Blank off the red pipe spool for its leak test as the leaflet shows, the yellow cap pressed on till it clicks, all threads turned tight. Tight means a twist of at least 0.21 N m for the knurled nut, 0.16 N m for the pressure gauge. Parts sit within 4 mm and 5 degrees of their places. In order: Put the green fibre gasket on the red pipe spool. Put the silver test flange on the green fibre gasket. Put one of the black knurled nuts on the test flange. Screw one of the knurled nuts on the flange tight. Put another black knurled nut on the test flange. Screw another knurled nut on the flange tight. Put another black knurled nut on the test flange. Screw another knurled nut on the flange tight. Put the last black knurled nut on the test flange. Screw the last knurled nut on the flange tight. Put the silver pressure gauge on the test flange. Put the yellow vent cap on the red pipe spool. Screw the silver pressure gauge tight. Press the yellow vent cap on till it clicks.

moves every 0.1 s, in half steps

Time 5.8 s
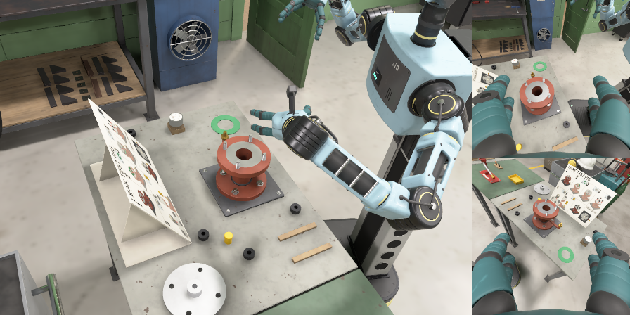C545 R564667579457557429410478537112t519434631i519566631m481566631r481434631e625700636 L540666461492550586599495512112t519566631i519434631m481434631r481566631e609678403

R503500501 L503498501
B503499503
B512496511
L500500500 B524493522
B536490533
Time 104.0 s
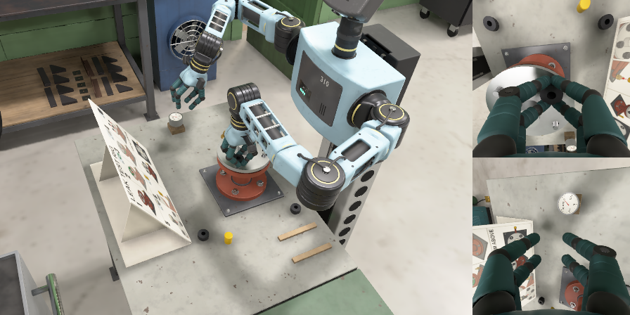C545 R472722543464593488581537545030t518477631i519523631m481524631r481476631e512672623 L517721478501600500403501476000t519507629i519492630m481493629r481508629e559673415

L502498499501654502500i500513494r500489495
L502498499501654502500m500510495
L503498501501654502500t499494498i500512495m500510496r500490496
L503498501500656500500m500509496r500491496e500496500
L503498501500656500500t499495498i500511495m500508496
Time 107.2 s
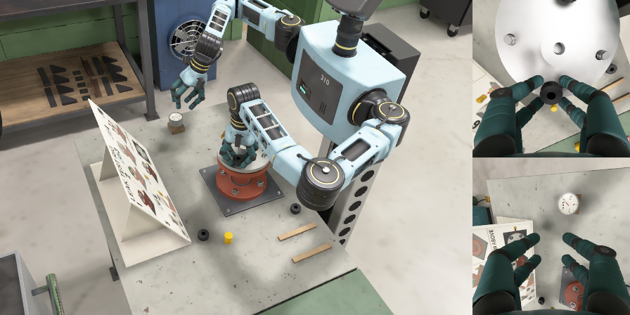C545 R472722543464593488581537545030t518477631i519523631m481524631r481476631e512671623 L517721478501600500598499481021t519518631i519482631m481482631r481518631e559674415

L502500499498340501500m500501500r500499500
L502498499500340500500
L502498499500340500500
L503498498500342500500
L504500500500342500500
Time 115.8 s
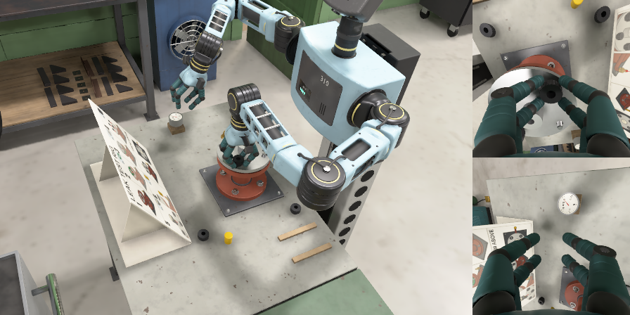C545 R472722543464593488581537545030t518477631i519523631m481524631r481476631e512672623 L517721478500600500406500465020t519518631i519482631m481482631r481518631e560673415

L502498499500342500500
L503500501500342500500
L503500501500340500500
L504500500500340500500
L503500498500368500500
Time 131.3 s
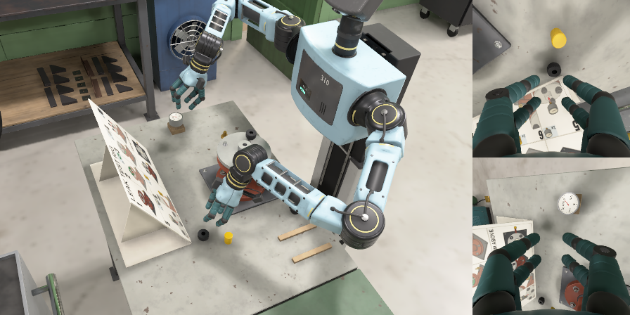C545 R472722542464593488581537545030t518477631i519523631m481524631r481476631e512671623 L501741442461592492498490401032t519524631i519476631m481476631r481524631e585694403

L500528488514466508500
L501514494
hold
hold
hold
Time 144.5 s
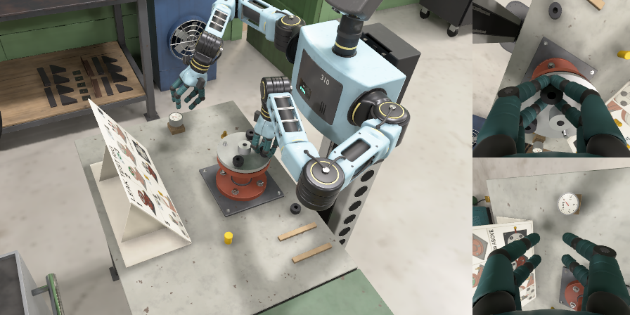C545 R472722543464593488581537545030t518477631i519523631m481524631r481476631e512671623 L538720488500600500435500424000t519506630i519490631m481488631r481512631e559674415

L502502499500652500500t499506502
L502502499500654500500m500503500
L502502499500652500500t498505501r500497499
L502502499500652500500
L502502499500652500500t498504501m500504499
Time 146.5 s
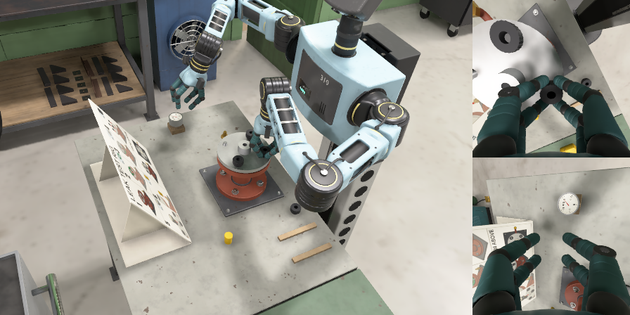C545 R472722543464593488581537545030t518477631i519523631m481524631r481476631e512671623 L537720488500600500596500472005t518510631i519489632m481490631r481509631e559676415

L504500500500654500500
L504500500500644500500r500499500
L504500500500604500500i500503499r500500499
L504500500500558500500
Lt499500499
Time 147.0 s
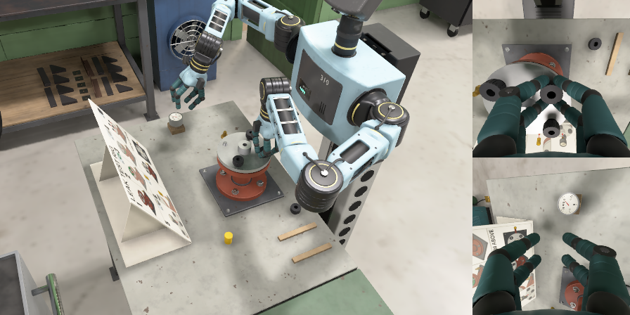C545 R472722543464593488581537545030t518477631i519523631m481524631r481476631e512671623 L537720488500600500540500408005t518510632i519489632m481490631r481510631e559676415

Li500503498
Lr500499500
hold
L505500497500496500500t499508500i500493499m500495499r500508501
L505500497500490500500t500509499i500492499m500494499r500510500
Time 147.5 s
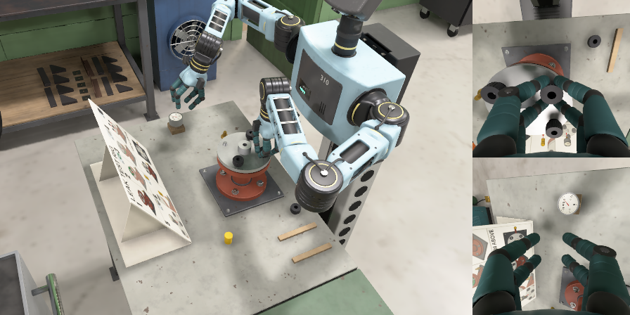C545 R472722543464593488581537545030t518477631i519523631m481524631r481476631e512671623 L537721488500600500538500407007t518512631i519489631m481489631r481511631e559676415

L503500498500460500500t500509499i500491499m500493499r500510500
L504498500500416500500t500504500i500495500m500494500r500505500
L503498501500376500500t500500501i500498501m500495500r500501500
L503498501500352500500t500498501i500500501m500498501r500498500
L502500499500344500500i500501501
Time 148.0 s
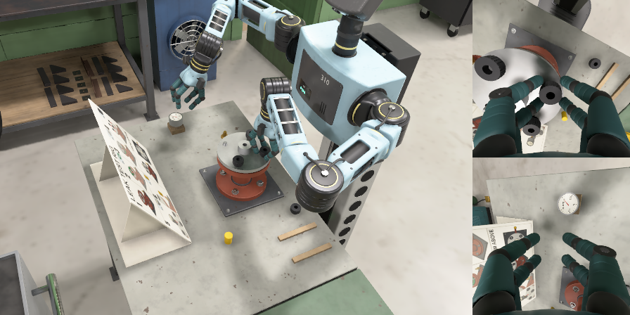C545 R472722543464593488581537545030t518477631i519523631m481524631r481476631e512671623 L538720488500600500576500435023t518520631i519481631m481482630r481520631e559676415

L502500499500342500500m500501501
L503500498500340500500e499492503
L503500498500340500500
L503498498500340500500
L502498499500340500500
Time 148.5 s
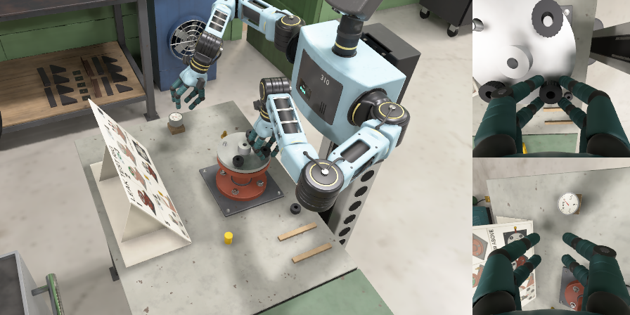C545 R472722543464593488581537545030t518477631i519523631m481524631r481476631e512671623 L537721488500600500587500550020t518518631i519482631m481482631r481518631e559675415

L503498501500342500500
L503500501498342501500
L504500500498342501500
L503500498498340501500
L503500498500340500500
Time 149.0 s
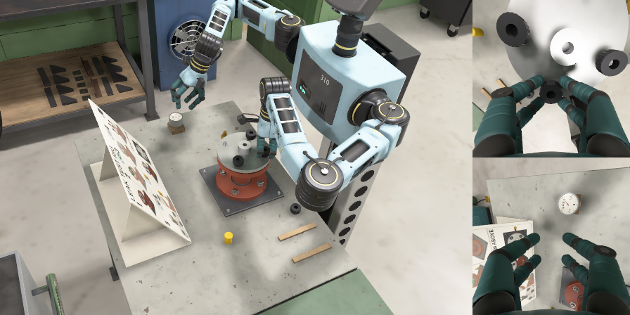C545 R472722543464593488581537545030t518477631i519523631m481524631r481476631e512671623 L537721488500600500494500600020t518518631i519482631m481482631r481518631e559675415

L502500499501340502500
L503500501500342500500
L503498501500342500500
L504498500500342500500
L503498498500340500500
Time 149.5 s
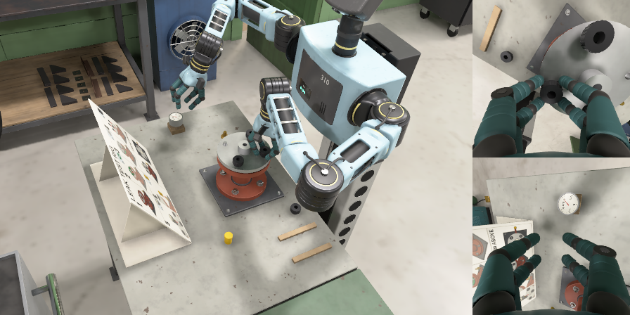C545 R472722543464593488581537545030t518477631i519523631m481524631r481476631e512671623 L537720488500600500407500538020t518518631i519482631m481482631r481518631e559675415

L503500498500340500500
L502500499500340500500
L502500499500340500500
L503500501500342500500
L503500501500342500500
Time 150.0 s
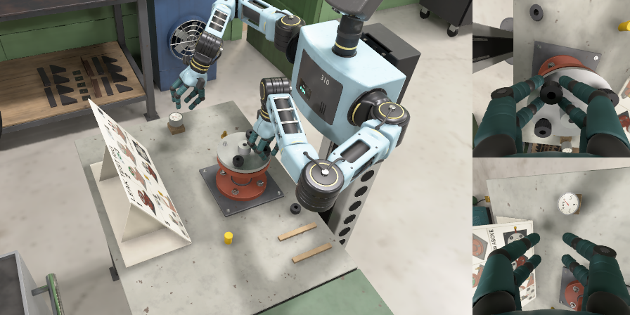C545 R472722543464593488581537545030t518477631i519523631m481524631r481476631e512671623 L537721488500600500419500441020t518518631i519482631m481482631r481518631e559675415

L504500500500342500500
L503498498500368500500e500492500
L503498498500414500500
hold
hold
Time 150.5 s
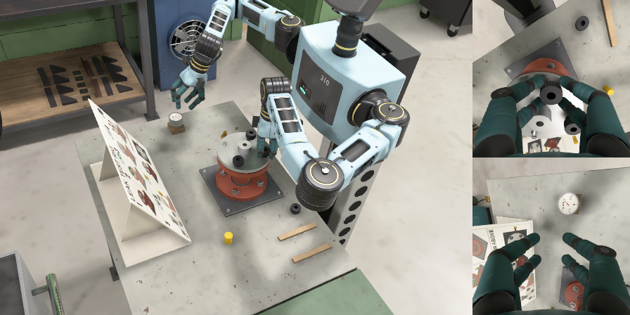C545 R472722543464593488581537545030t518477631i519523631m481524631r481476631e512672623 L538720488500600500496500400020t518518631i519482631m481482631r481518631e559674415

L502500499
hold
Lt500495500i500505500m500505500r500495500
L503500501500504500500
L503500501500512500500t500495500i500505500m500505500
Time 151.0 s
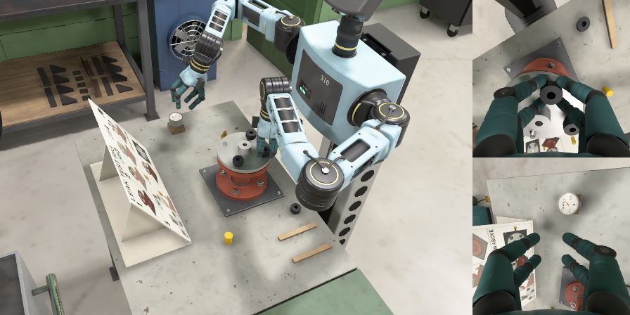C545 R472722543464593488581537545030t518477631i519523631m481524631r481476631e512672623 L537721488500600500498500400012t518514631i519486631m481486631r481514631e559674415

L503500498500530500500t500495500i500505500m500505500r500495500
L503498498500554500500t500497499i500505498m500505498r500495498
L503498498500588500500t500494497i500510496m500509496r500490496
L503500501500620500500t500494496i500512494m500511494r500488494
L503500501500642500500t500493497i500513495m500513495r500486495
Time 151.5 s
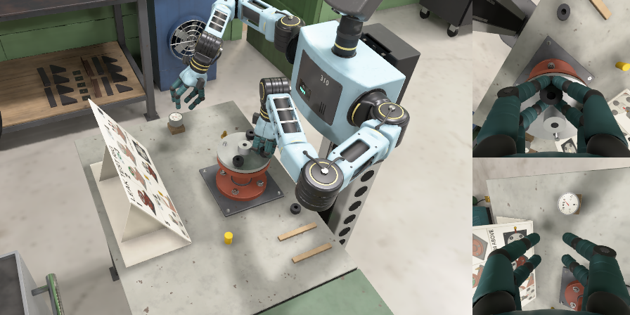C545 R472722543464593488581537545030t518477631i519523631m481524631r481476631e512672623 L537721488500600500448500415002t519509629i519491630m481491629r481510630e559675415

L503498501500652500500t500493497i500513494m500513494r500487494
L503496498501654502500t500492497i500514494m500513494r500486494
L502498499501654502500i500514493m500514493r500486493
L502498499501654502500
L502498499500654500500
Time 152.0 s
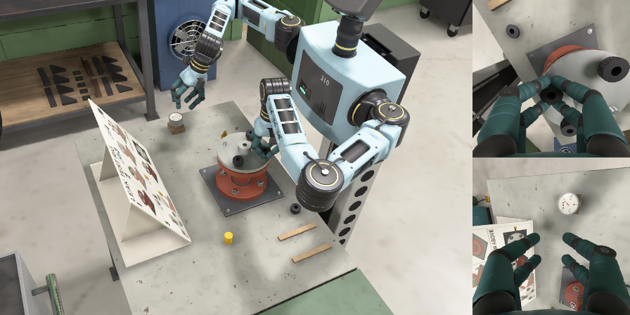C545 R472722543464593488581537545030t518477631i519523631m481524631r481476631e512672623 L537721488500600500400500506000t519507629i519492630m481493629r481508629e559675415

L502496499500654500500
L502496499500654500500
L502498499500654500500
L502498499501654502500
L502498499501654502500
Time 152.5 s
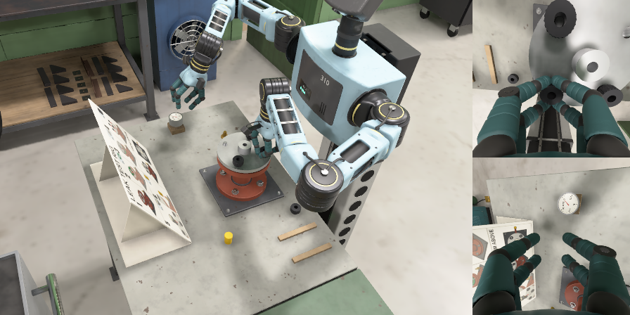C545 R472722543464593488581537545030t518477631i519523631m481524631r481476631e512672623 L537721488500600500458500591000t519507629i519492630m481493629r481508629e559676415

L503496501501656502500
L503496501500656500500
L503496501500656500500
L503498501500654500500
L503498501500654500500
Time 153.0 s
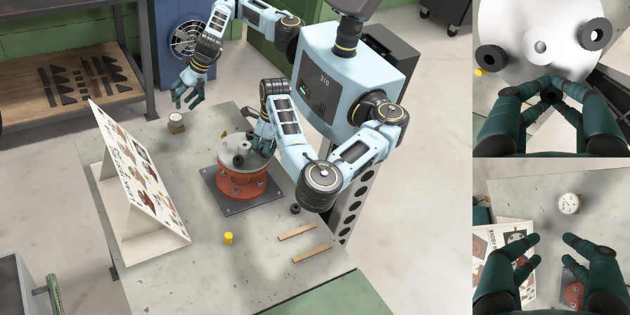C545 R472722542464593488581537545030t518477631i519523631m481524631r481476631e512672623 L537721488500600500552500585000t519507629i519492630m481493629r481508629e559676415

L503496501500654500500
L503496501500654500500
L503496501500654500500
L503496501500654500500
L503496501500654500500
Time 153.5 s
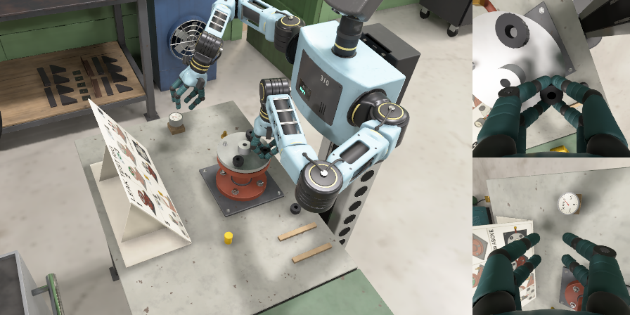C545 R472722543464593488581537545030t518477631i519523631m481524631r481476631e512672623 L537721488500600500599500483000t519507629i519492630m481493629r481508629e559676415

L504498500500654500500
L504498500500654500500
L504496500500648500500
L504496500500608500500
hold
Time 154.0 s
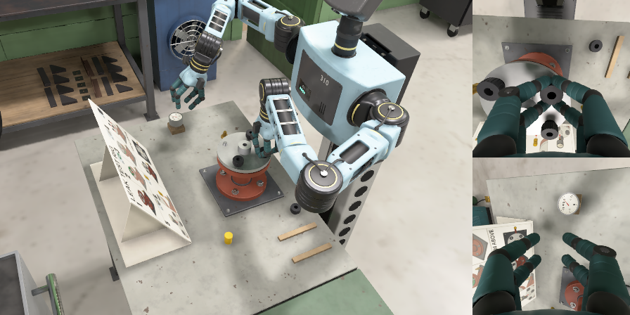C545 R472722543464593488581537545030t518477631i519523631m481524631r481476631e513672623 L537721488500600500542500409000t519507629i519492630m481493629r481508629e559676415

hold
hold
hold
hold
L503496498500494500500t499494497i500512494m500511494r500488494
L503496498500480500500t499500500i500504498m500503498r500496498
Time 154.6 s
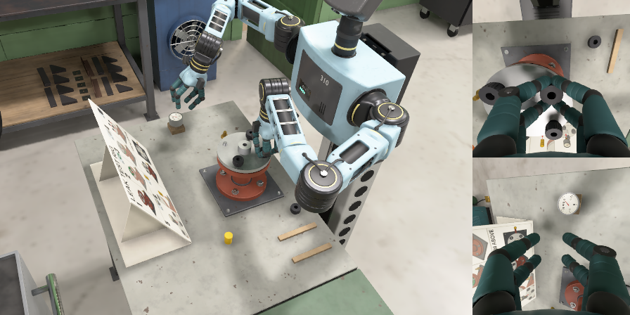C545 R472722543464593488581537545030t518477631i519523631m481524631r481476631e512672623 L537721488501600500539500408000t519507629i519492630m481493629r481508629e559676415

L503496498500442500500t499508502i500494501m500493501r500506501
L503496498500402500500t499510502i500490502m500490502r500510502e502492496
L503498498500372500500t499510502i500489502m500490502r500511502
L503500501500358500500i500491501m500491501r500509501
L503500501500354500500t500502500m500496500r500504500
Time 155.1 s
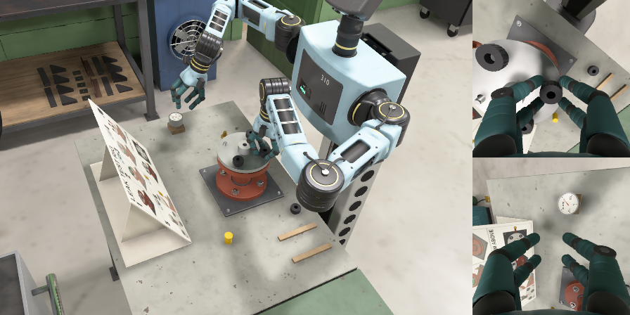C545 R472722543464593488581537545030t518477631i519523631m481524631r481476631e512671623 L537721488500600500591500458022t518519632i519481631m481481631r481519631e559675415

L503500501500352500500i500499500m500499500r500501500
L503498498500352500500t500499500i500502500m500501500r500498500
L503498498500352500500t500499500
L503498498500352500500m500501500
L502500499500352500500
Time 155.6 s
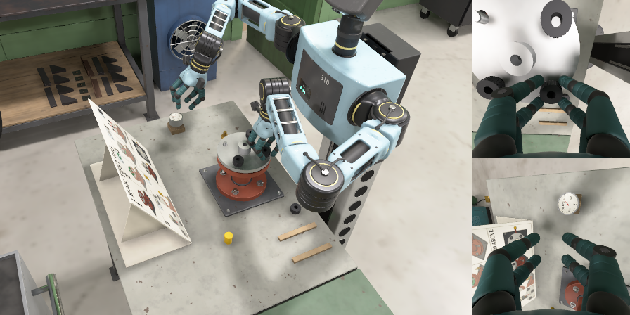C545 R472722543464593488581537545030t518477631i519523631m481524631r481476631e512671623 L537721488500600500582499557020t518518631i519482631m481482631r481518631e559675415

L503500501500352500500
L503500501500352500500
L504500500500352500500
L503498498500352500500
L503498498500352500500
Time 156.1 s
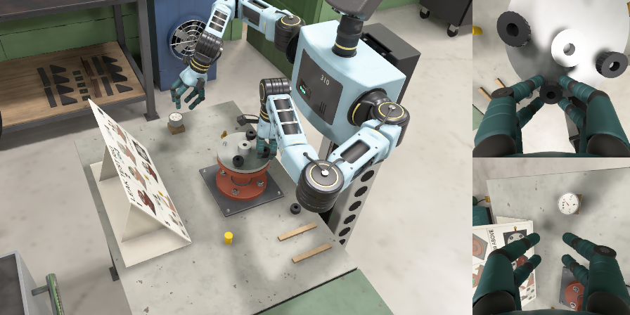C545 R472722543464593488581537545030t518477631i519523631m481524631r481476631e512671623 L537721488500600501503499600020t518518631i519482631m481482631r481518631e559676415

L502498499500352500500
L503500501499352498500
L503500501499352498500
L503500501499354498500
L503500498500354500500
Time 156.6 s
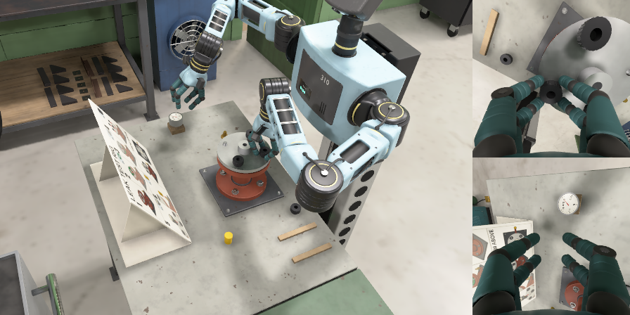C545 R472722543464593488581537545030t518477631i519523631m481524631r481476631e512671623 L537721488500600500410500544020t518518631i519482631m481482631r481518631e559676415

L503500498500352500500
L503498498500352500500e502492496
L502498499500352500500
L502498499500352500500
L503500501500352500500
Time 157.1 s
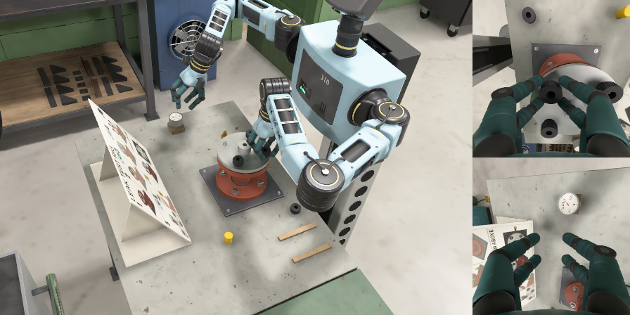C545 R472722543464593488581537545030t518477631i519523631m481524631r481476631e512671623 L537721488500600500417500445020t518518631i519482631m481482631r481518631e559675415

L503500501499352498500
L504500500499352498500
L503500498500360500500
L503500498500398500500
hold
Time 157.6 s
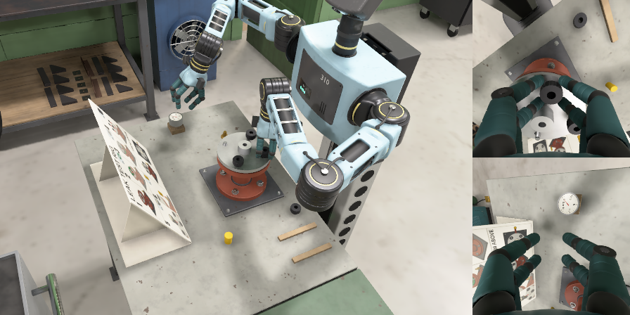C545 R472722543464593488581537545030t518477631i519523631m481524631r481476631e512671623 L537721488500600500489500401020t518518631i519482631m481482631r481518631e559675415

hold
hold
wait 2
L502498499500504500500t500494500i500506500m500505500r500495500
L502498499500512500500
L502498499501530502500t500494500i500506500m500505500r500495500
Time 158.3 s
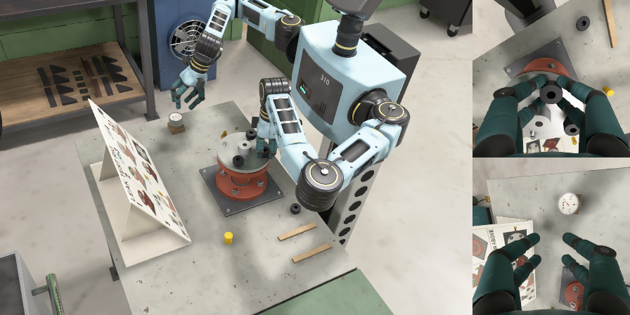C545 R472722543464593488581537545030t518477631i519523631m481524631r481476631e512671623 L537721488500600500496500400012t518514631i519486632m481485631r481515631e559675415

L503500501501552502500t500496500i500501500m500505500r500495500
L504500500501588502500t500496498i500506497m500505498r500495498
L503500501500620500500t500492497i500513495m500510496r500489496
L502500499500642500500t500490496i500517493m500514494r500486494
L503498501500650500500t500489495i500516493m500515493r500485493
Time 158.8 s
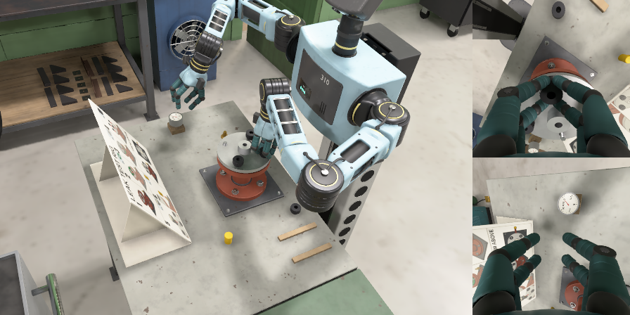C545 R472722543464593488581537545030t518477631i519523631m481524631r481476631e512671623 L537721488500600500439500421001t519508630i519491630m481491630r481509630e559675415

L502498499500654500500i500515493m500514493r500486493
L502498499501654502500t499493497i500513495m500511495r500488495
L502498499501654502500t499495498i500511496m500509496r500490496
L502498499501654502500t499496498i500510496m500508497r500492496
L502498499499654503500t499497499i500509497m500507498r500493497
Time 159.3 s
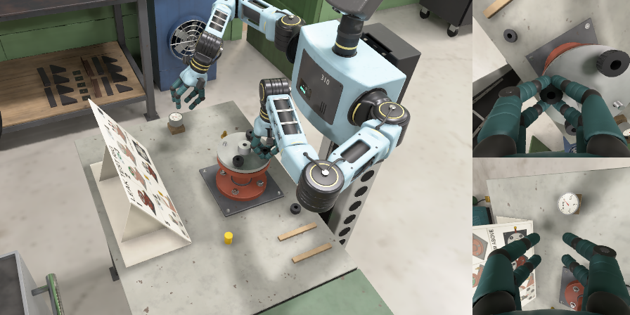C545 R472722543464593488581537545030t518477631i519523631m481524631r481476631e512671623 L537721488500600501401500516000t519507630i519492630m481492630r481508630e559676415

L503498501499654503500i500507497m500505498r500494498
L503498501499654503500t499498499i500506497m500504498r500495498
L503498501500654500500t499499500i500504498m500503499r500496499
L503498501500654500500t499500500i500503499m500502499r500498499
L503498501500654500500i500503499m500501499
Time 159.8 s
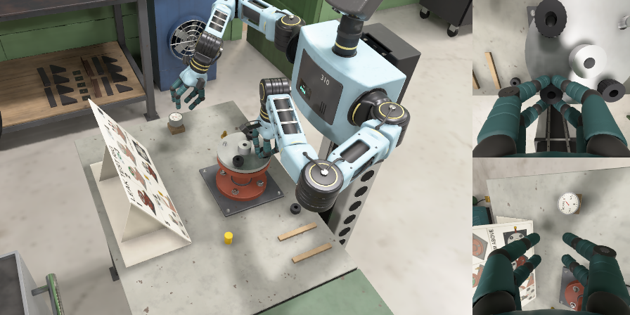C545 R472722542464593488581537545030t518477631i519523631m481524631r481476631e512671623 L537721488500600500468500595001t519508630i519491631m481491630r481509631e559675415

L503500501501654502500t499500500i500502500m500501500r500499500
L503500501501656502500m500501500
L503498501501656502500t499501500i500501499m500500501
L503500501500654500500i500501499r500500499
L503500501500654500500
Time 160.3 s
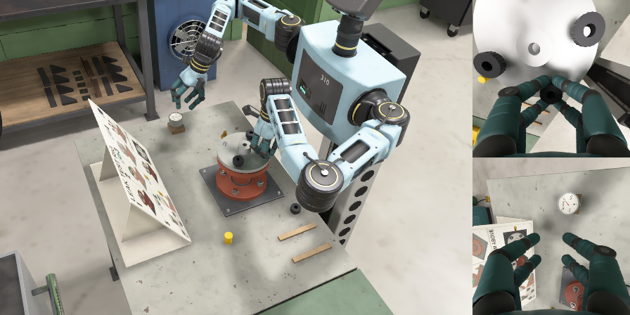C545 R472722542464593488581537545030t518477631i519523631m481524631r481476631e512671623 L537721488500600500569500572003t519508630i519490631m481490631r481509631e559676415

L502500499500654500500i500501500r500501500
L503500501500654500500i500502499m500501499r500499500
L503500501500654500500t500498499i500505498m500503498r500496499
L504500500500654500500m500504498r500495498
L504498500500654500500i500506498r500495498
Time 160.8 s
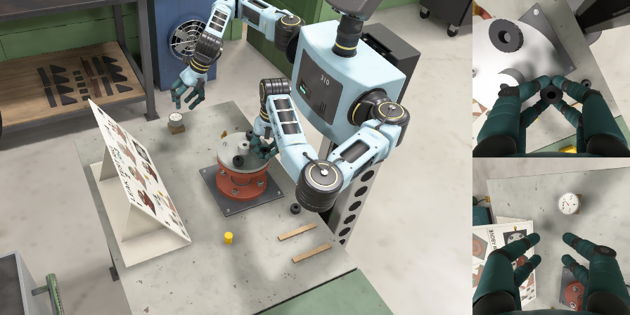C545 R472722543464593488581537545030t518477631i519523631m481524631r481476631e512671623 L537721488500600500596500473002t519508630i519491630m481491630r481510630e559676415

L504498500500654500500t499497499i500507498m500505498r500493498
L503498501500646500500t499496499i500508497m500506497r500493497
L504498500500606500500
L504498500500560500500t499497499i500506497m500505498
Lt499498499i500505498m500503499r500496498
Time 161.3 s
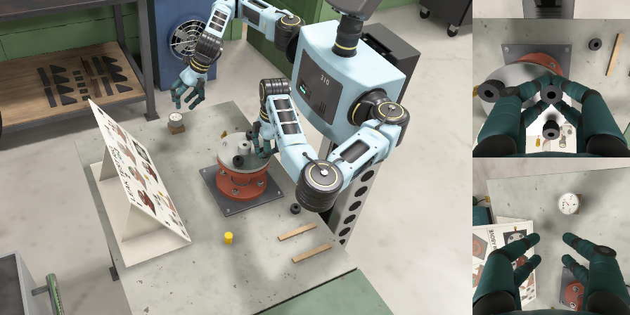C545 R472722543464593488581537545030t518477631i519523631m481524631r481476631e512671623 L537721488500600500543500410000t519508630i519491631m481492630r481509630e559676415

Lt499499500i500503499m500502499r500497499
Lt499500500i500502499m500501500r500498500
Lr500499500
L502498499501496502500t499501500i500501500m500499500
L502500499501490502500t500504500i500497500m500497500r500503500
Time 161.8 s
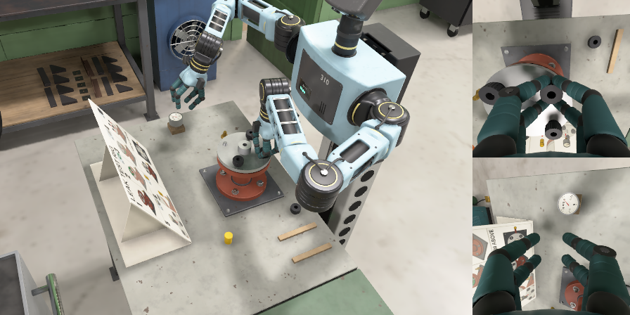C545 R472722543464593488581537545030t518477631i519523631m481524631r481476631e512671623 L537721488500600500539500408003t519509631i519491631m481491631r481510631e559676415

L503500498500462500500t500508500i500493500m500493500r500507500
L503500498500416500500t500508500i500492500m500492500r500508500
L503498501500376500500t499507500i500492500m500492500r500507500
L503498501500352500500t499503500i500494500r500505500
L503498501500344500500i500498500m500498500r500502500
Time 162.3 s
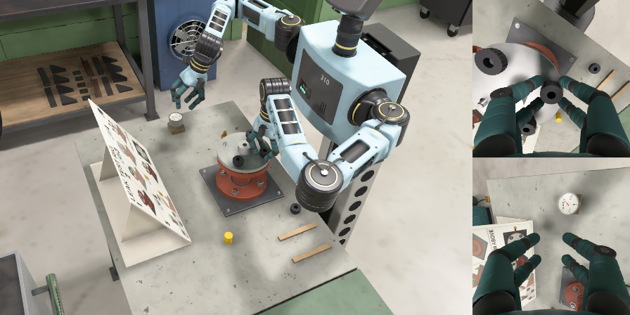C545 R472722543464593488581537545030t518477631i519523631m481524631r481476631e512671623 L537721488500600500588500453021t518518631i519481631m481482631r481518631e559676415

L503500498500342500500
L503500498500342500500i500501500r500499500
L503500498500340500500e502498496
L502500499500340500500
L502500499500340500500
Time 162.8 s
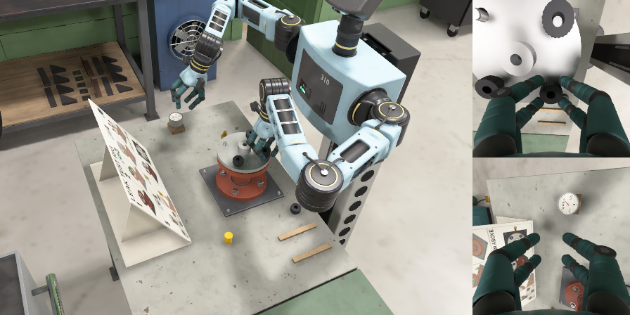C545 R472722543464593488581537545030t518477631i519523631m481524631r481476631e512671623 L537721488500600500587500550020t518518631i519482631m481481631r481518631e559676415

L502498499500342500500
L504498500501342502500
L504498500500342500500
L504500500500340500500
L502500499500340500500
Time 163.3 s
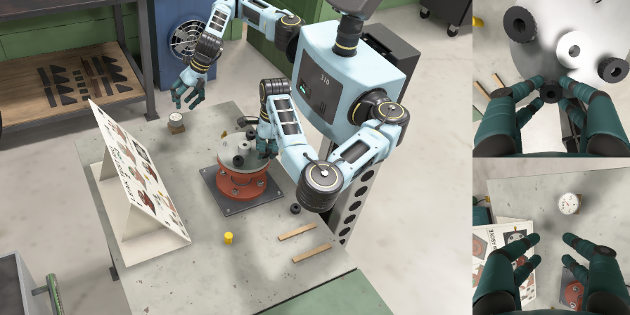C545 R472722543464593488581537545030t518477631i519523631m481524631r481476631e512671623 L537721488500600500482500598020t518518631i519482631m481481631r481518631e559676415

L502500499500340500500
L502500499500342500500e500494500
L503500501500342500500
L504498500500342500500
L504498500500340500500
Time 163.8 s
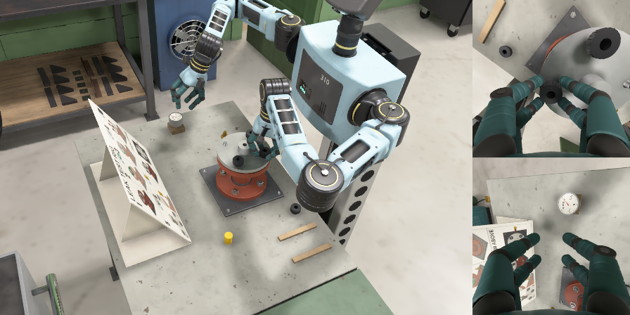C545 R472722543464593488581537545030t518477631i519523631m481524631r481476631e512671623 L537721488500600500404500527020t518518631i519482631m481481631r481518631e559675415

L503498498500340500500
L502500499500340500500
L502500499502342499500
L502500499502342499500
L502500499502342499500
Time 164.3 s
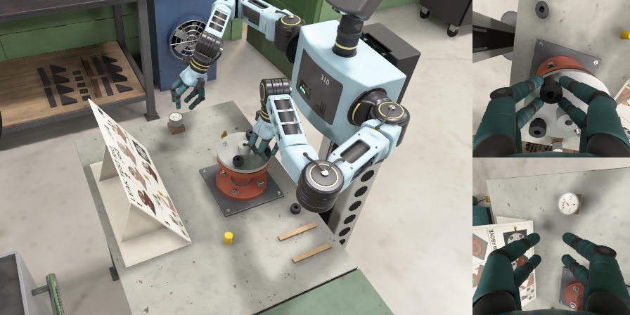C545 R472722543464593488581537545030t518477631i519523631m481524631r481476631e512671623 L537721488500600500434500425020t518518631i519482631m481481631r481518631e559676415

L503500498501340497500
L504498500499368498500
L504498500500416500500
L503498501500460500500
hold
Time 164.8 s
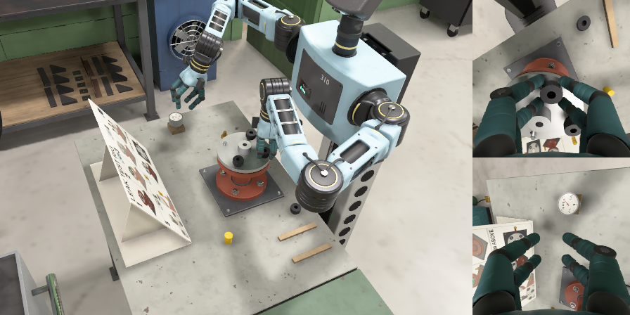C545 R472722543464593488581537545030t518477631i519523631m481524631r481476631e512671623 L537721488500600500498500400020t518518631i519482631m481481631r481518631e559676415

L502500499
hold
L503500498500502500500t500496500i500504500m500504500r500496500
L503500498500506500500
L504500500500512500500i500504500r500496500
L503500501501530502500t500496500i500504500m500504500r500496500
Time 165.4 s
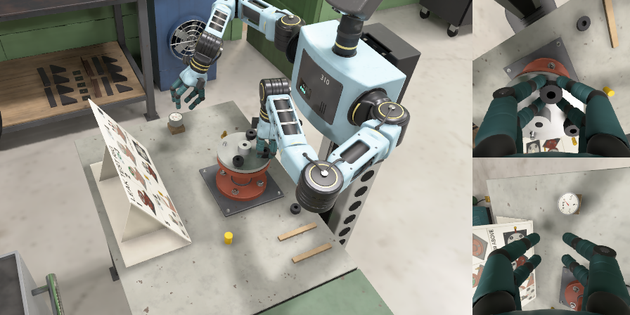C545 R472722543464593488581537545030t518477631i519523631m481524631r481476631e512671623 L537721488500600500496500400013t518515631i519485631m481485631r481514631e559676415

L503500501501552502500t500496500i500504500r500496500
L502500499501588502500i500504500m500504500r500501500
L502498499500620500500t501500500i500501499m500500501r500498499
L502498499498642501500t500496499i500508497m500507498r500490497
L502500499498652501500t500492496i500514493m500513494r500483493
